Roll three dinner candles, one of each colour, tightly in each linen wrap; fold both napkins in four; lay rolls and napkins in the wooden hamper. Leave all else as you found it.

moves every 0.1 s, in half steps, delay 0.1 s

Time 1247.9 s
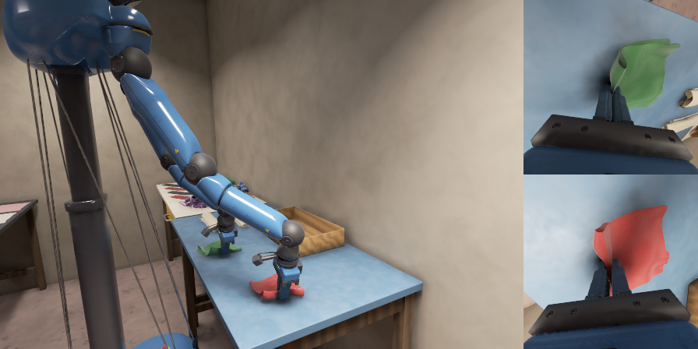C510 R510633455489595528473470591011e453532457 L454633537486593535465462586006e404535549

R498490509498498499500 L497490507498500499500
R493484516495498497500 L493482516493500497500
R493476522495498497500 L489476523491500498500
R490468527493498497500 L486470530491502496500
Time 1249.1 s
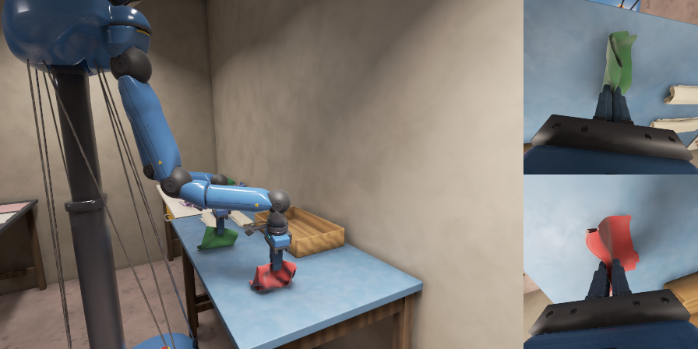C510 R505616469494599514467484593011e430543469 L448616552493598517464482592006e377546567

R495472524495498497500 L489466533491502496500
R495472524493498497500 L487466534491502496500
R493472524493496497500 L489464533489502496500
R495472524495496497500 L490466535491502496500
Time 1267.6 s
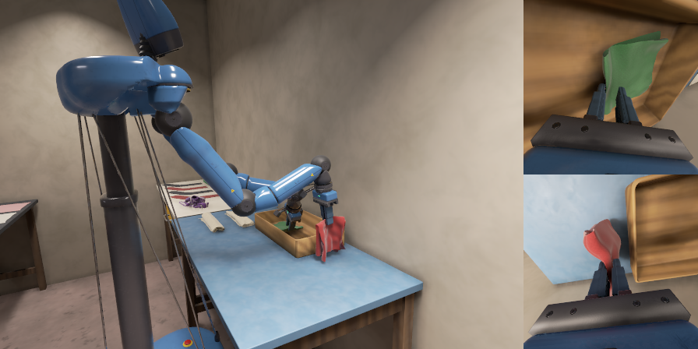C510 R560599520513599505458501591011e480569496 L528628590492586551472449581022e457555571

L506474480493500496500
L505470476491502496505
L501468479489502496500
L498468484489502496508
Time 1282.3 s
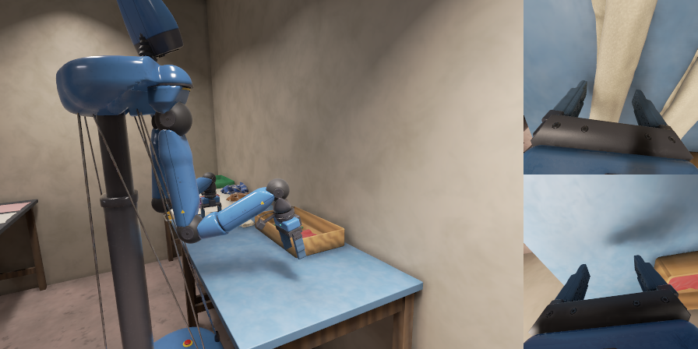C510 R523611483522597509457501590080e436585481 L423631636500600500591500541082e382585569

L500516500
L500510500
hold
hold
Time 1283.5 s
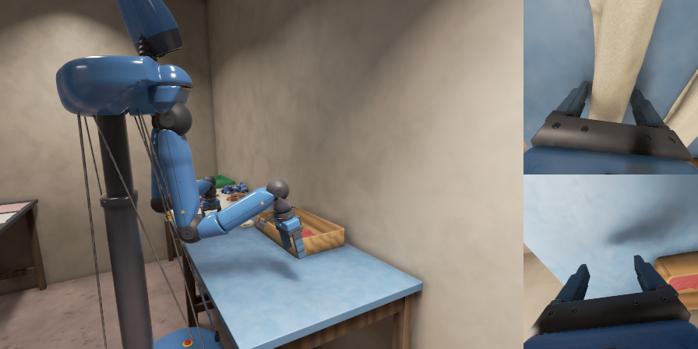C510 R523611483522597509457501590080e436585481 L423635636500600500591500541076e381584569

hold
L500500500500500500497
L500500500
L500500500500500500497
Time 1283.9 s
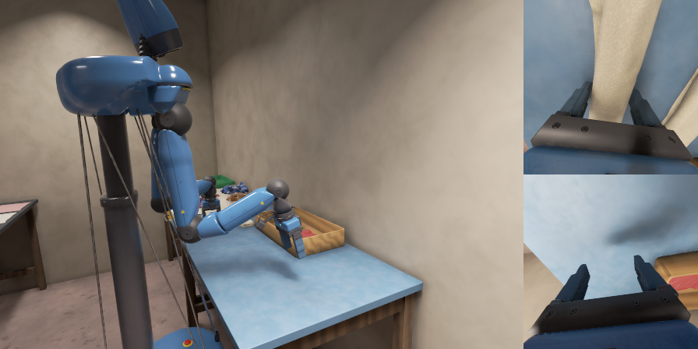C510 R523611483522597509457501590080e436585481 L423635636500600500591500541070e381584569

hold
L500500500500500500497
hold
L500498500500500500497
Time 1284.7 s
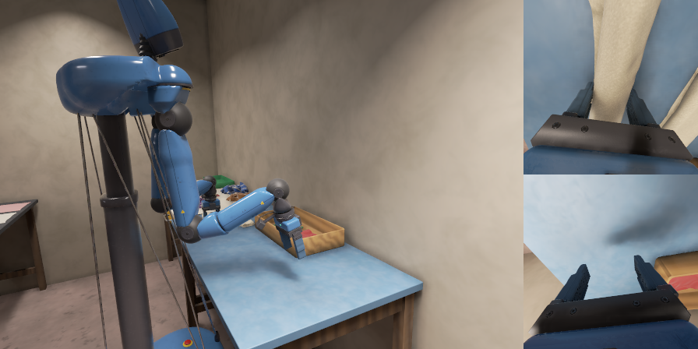C510 R523611483522597509457501590080e436585481 L424635636500600500591500541058e381584569

hold
L500500500500500500497
hold
L500500500500500500497
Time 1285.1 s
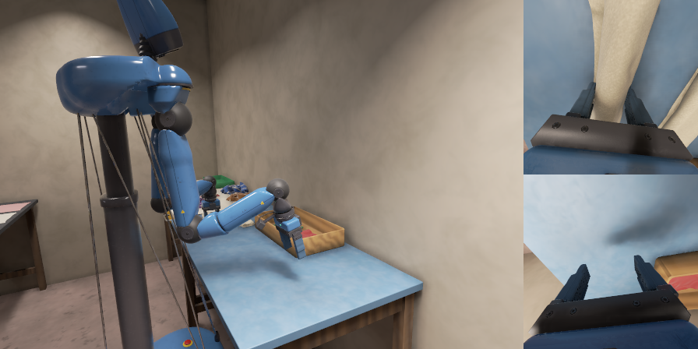C510 R523611483522597509457501590080e436585481 L424635636500600500591500541052e381584569

hold
L498498500500500500497
hold
L500500500500500500497
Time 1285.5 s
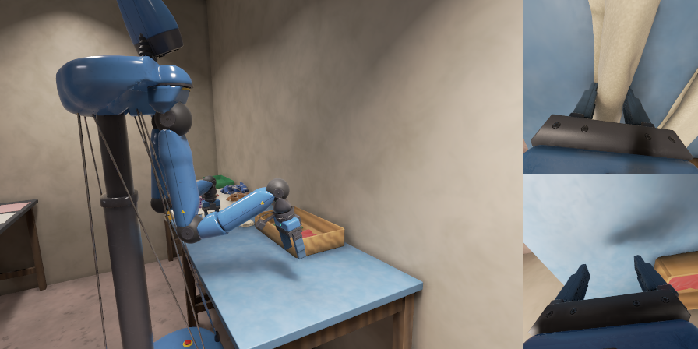C510 R523611483522597509457501590080e436585481 L424635636500600500591500541047e381584569

hold
L500500500500500500497
hold
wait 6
L500494500500500498500
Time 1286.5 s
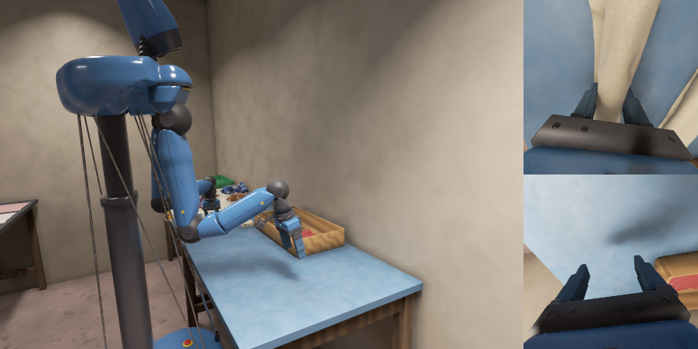C510 R523611483522597509457501590080e436585481 L423635636500600500591500541045e381584569

L502486500
L506474499
L510466498501500498500
L514458497503500495500
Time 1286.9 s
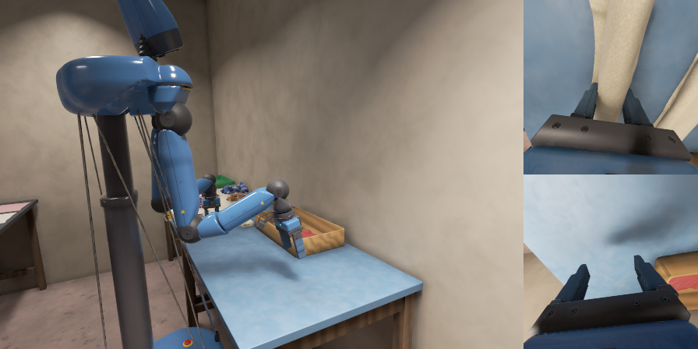C510 R523611483522597509457501590080e436585481 L424631636501600500591499541045e381585569

L519454494503498493500
L526456490502498491500
L532460486504500489500
L536462486505500486500
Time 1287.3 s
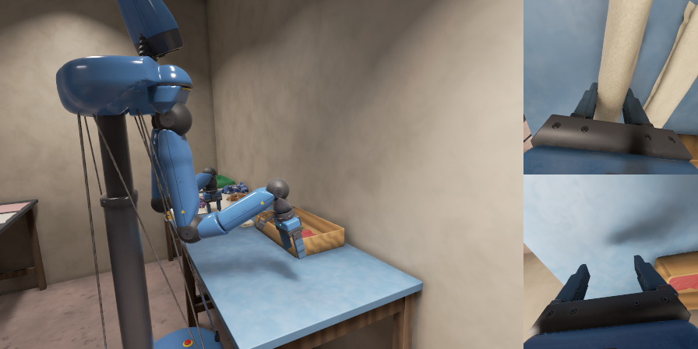C510 R523611483522597509457501590080e436585481 L429622634507600503591493542045e381585570

L535464484503500487500
L534470480504500489500
L535476475503500493500
L534484468501500496500
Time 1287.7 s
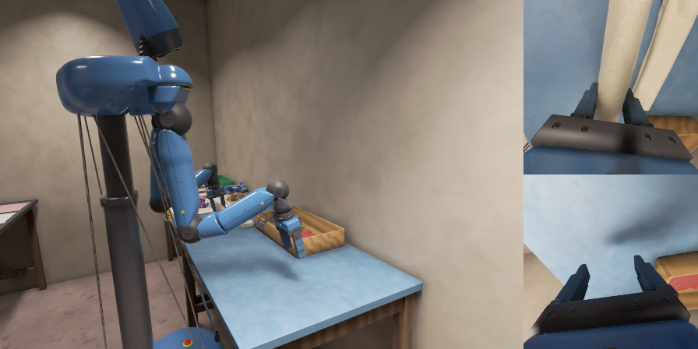C510 R523611483522597509457501590080e436585481 L437615630515599506590484541045e379584570

L533488464501500496500
L532492460501500498497
L532494460500500498500
L532496460
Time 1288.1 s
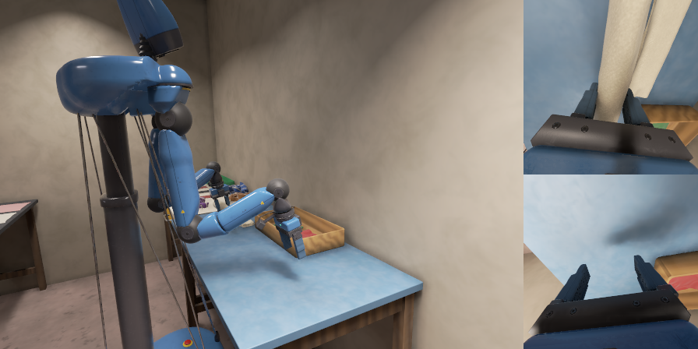C510 R523611483522597509457501590080e436585481 L444613622517598507589481541044e377584571

L532496460500500498500
L531494458
L531494458500500498500
L532494460
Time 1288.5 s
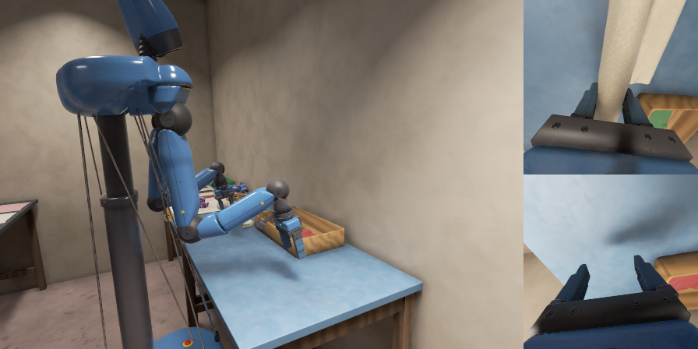C510 R523611483522597509457501590080e436585481 L451612613518598507589481542044e375584573

L532496460500500498500
L532494460
L532494460500500498500
L532496460500500498497
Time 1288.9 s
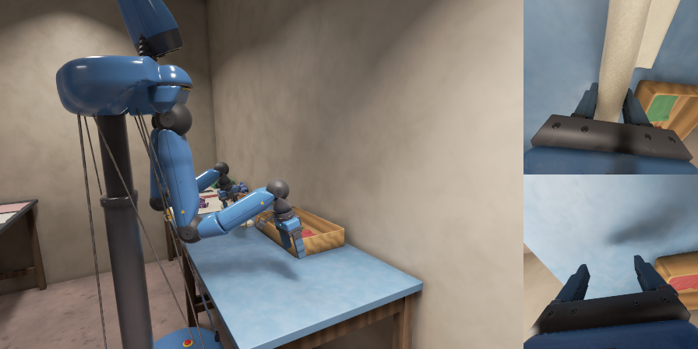C510 R523611483522597509457501590080e436585481 L458611604519598508589480542044e377585577

L534496459
L534496459500500498497
L534496461
L534496461
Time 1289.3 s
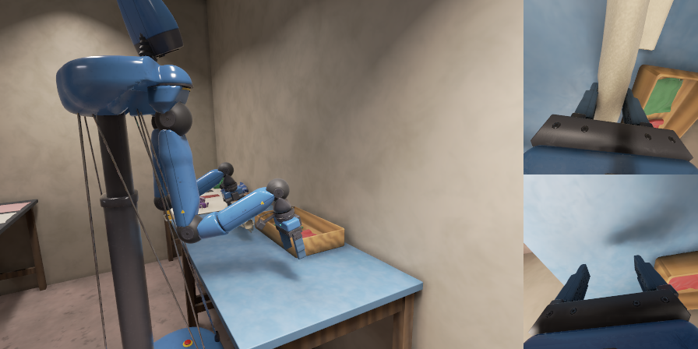C510 R523611483522597509457501590080e436585481 L466611595520598508588479542043e381585580

L534498461
L534498461
L534498461
L534498461
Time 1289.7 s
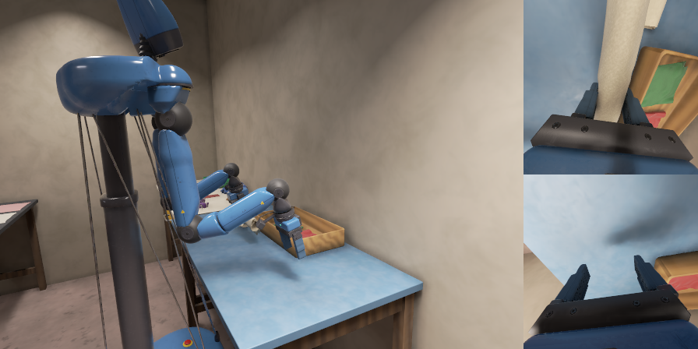C510 R523611483522597509457501590080e436585481 L473611586520598508588479542043e388586581

L534496461
L532496462
L534498461
L534498461
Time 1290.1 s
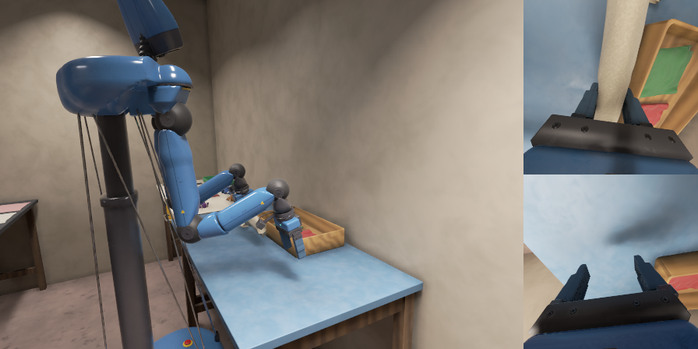C510 R523611483522597509457501590080e436585481 L481611578520598508588479542043e395585581

L535496463
L529496467
L526498471
L518498479
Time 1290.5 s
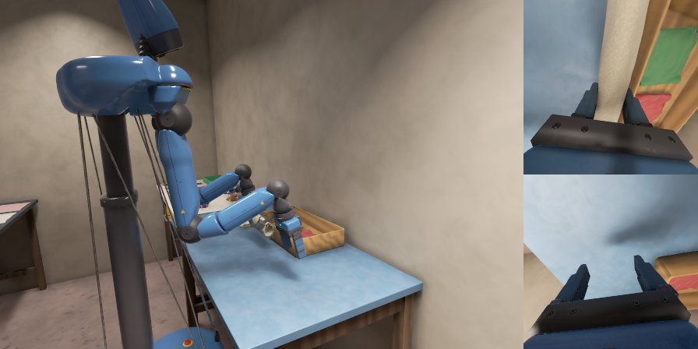C510 R523611483522597509457501590080e436585481 L488611570520598508588479542043e403585579

L509498488
L505498495
L501498498
hold
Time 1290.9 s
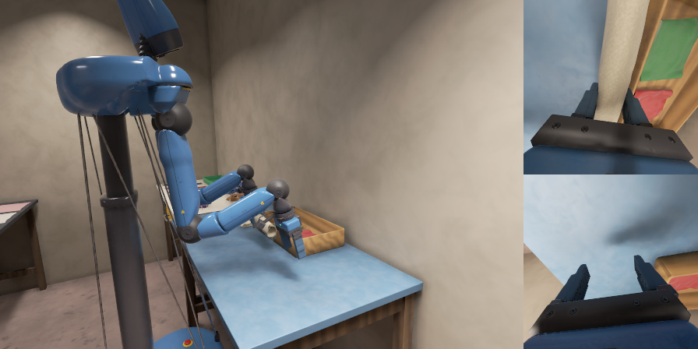C510 R523611483522597509457501590080e436585481 L490611568520598508588479542043e406584578

hold
hold
hold
hold
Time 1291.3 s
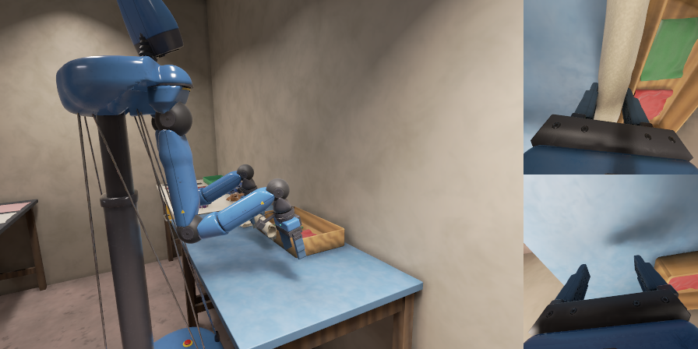C510 R523611483522597509457501590080e436585481 L490611568520598508588479542043e406584578

hold
hold
hold
hold
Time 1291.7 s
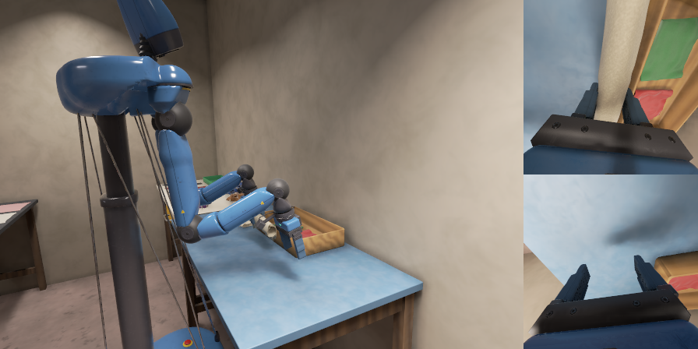C510 R523611483522597509457501590080e436585481 L490611568520598508588479542043e406584578

hold
hold
hold
hold
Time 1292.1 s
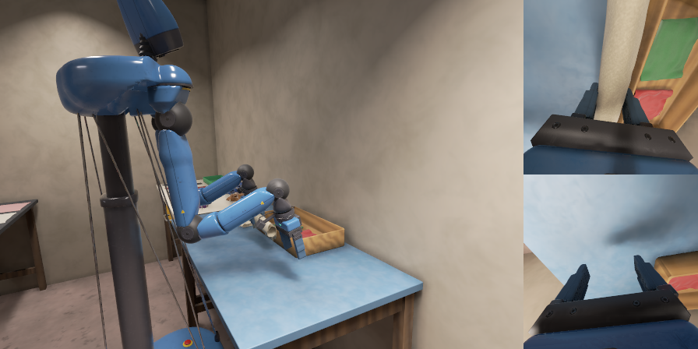C510 R523611483522597509457501590080e436585481 L490611568520598508588479542043e406584578

hold
hold
hold
L504498501
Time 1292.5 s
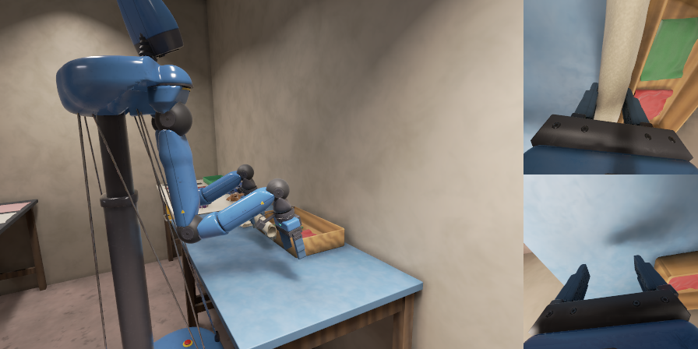C510 R523611483522597509457501590080e436585481 L490611568520598508588479542043e406584578

L509498504
L516498507
L521498510500500502500
L527498512
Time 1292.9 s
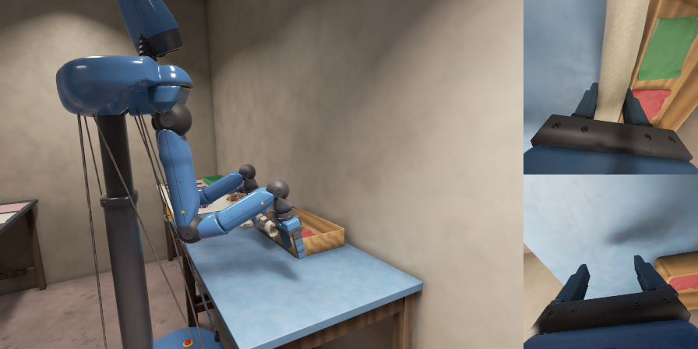C510 R523611483522597509457501590080e436585481 L493611569520598508588479542043e408584578

L532498513
L532498513498500500500
L532498513
L534498513500500502500
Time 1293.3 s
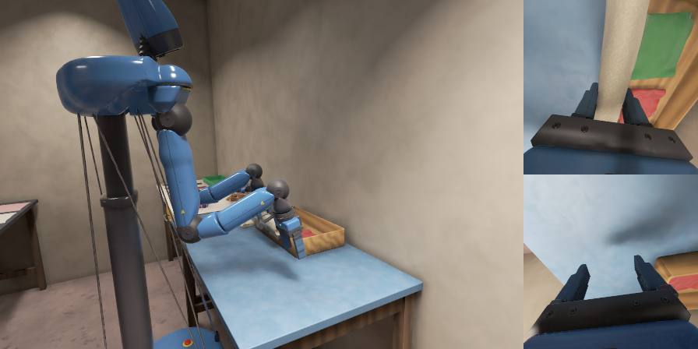C510 R523611483522597509457501590080e436585481 L499611572519598507589480542043e414582578

L532498513
L532500513499500502500
L532502513
L532502513499502502500
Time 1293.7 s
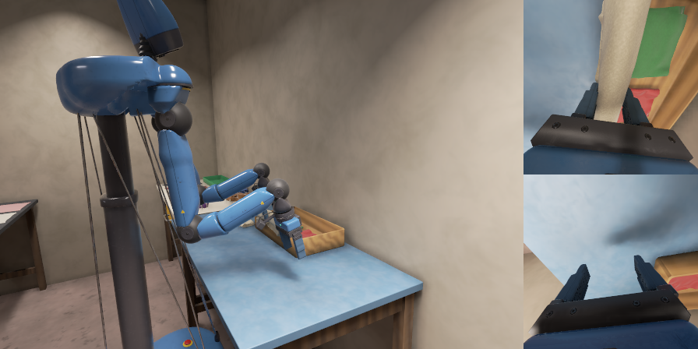C510 R523611483522597509457501590080e436585481 L507611574516598507589482542043e421580578

L532502513499500502500
L532502513499500504500
L530502514
L530504514499500502500
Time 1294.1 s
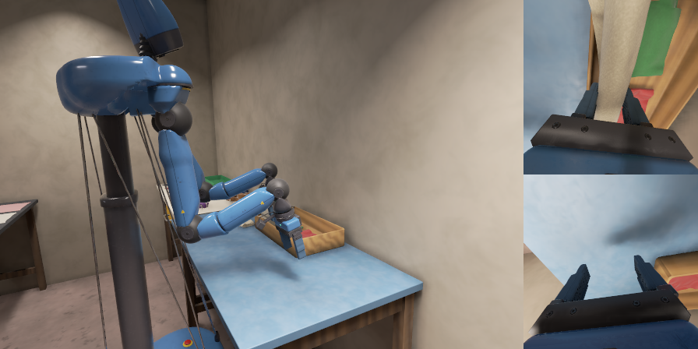C510 R523611483522597509457501590080e436585481 L514612577514599506590485542043e428577579

L529508512499500502500
L531510511499500502500
L529510512499500502500
L529512512
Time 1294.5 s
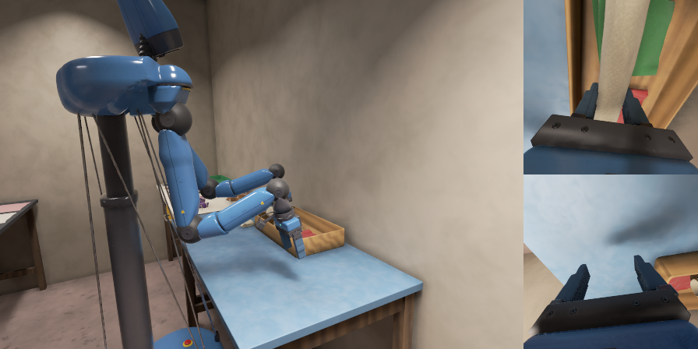C510 R523611483522597509457501590080e436585481 L521615580511599504590488542043e435573580

L527512512500500502500
L527514512
L527516512499500502500
L527516510
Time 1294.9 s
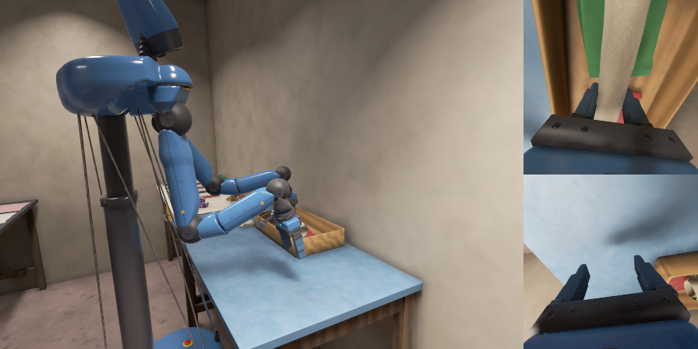C510 R523611483522597509457501590080e436585481 L527618583510599504590490542043e441569581

L527516510
L525520511500500500500
L525518511
L527518510500500500500
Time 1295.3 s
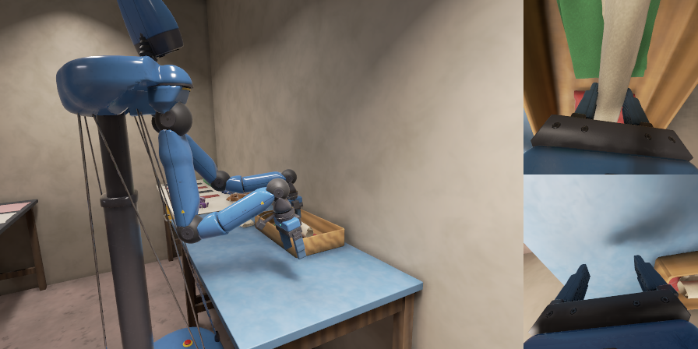C510 R523611483522597509457501590080e436585481 L533623585508600503590491542043e447565582

L527518510
L527516510
L525516511
L525514511
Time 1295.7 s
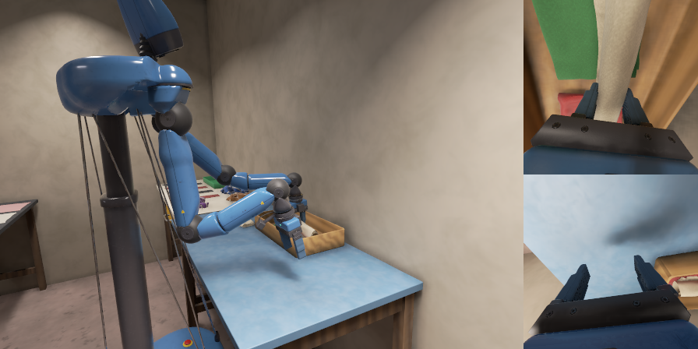C510 R523611483522597509457501590080e436585481 L539627587508600503590491542043e454558583

L521512510
L516508507
L509504504
hold
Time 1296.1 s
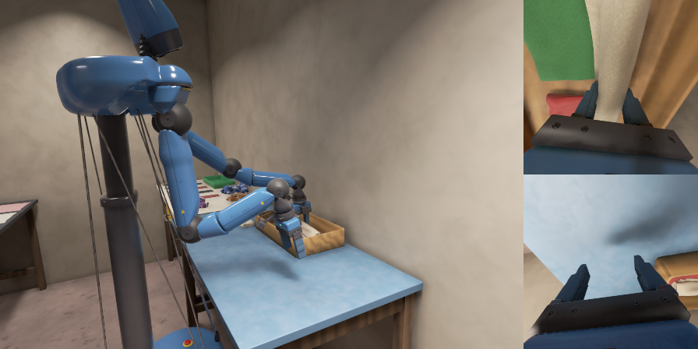C510 R523611483522597509457501590080e436585481 L543630589508600503590491542043e461551584

hold
hold
hold
hold
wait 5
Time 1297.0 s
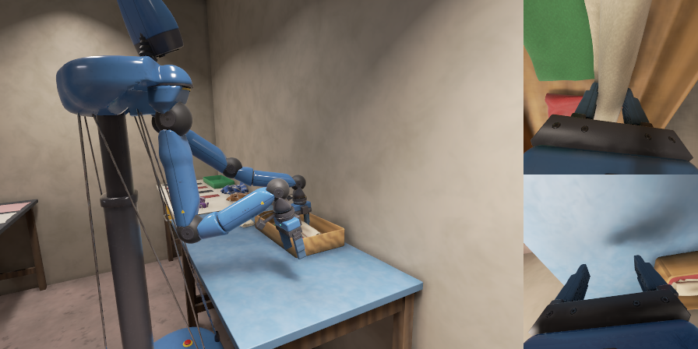C510 R523611483522597509457501590080e436585481 L543630589508600503590491542043e461550584

hold
hold
hold
hold
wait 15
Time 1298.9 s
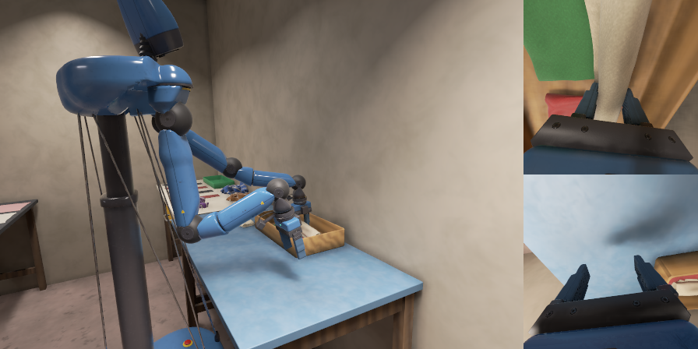C510 R523611483522597509457501590080e436585481 L543630589508600503590491542043e461550584

hold
hold
hold
hold
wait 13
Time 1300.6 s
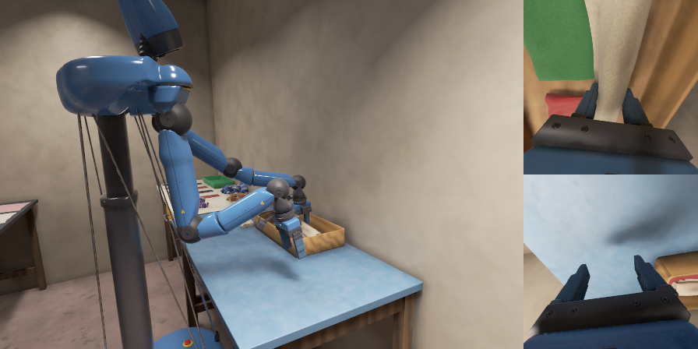C510 R523611483522597509457501590080e436585481 L543630589508600503590491542043e461550584

hold
hold
hold
hold
hold
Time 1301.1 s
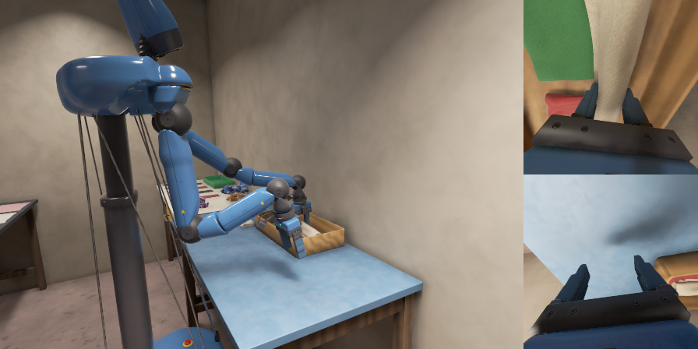C510 R523611483522597509457501590080e436585481 L543630589508600503590491542043e461550584

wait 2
L500500500
L502502500
L502502500
L502502500
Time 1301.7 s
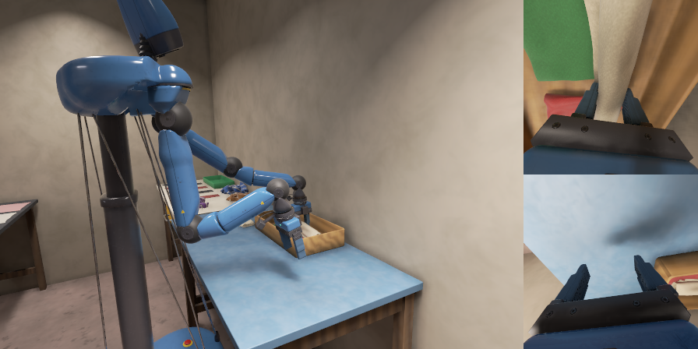C510 R523611483522597509457501590080e436585481 L543631589508600503590491542043e462549584

L502502501
L500502502
L500504502
L500506500
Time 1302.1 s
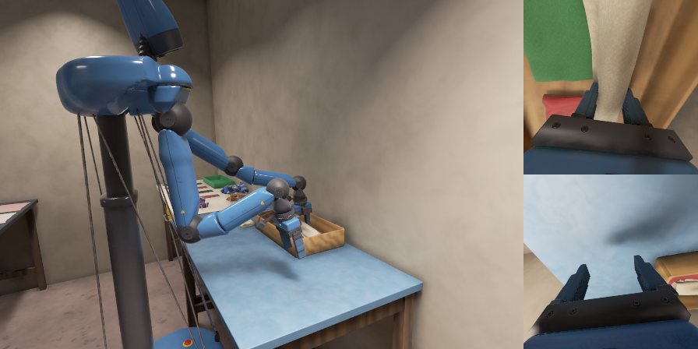C510 R523611483522597509457501590080e436585481 L544631589508600503590491542043e463548584

L502506500
L500500500
hold
hold
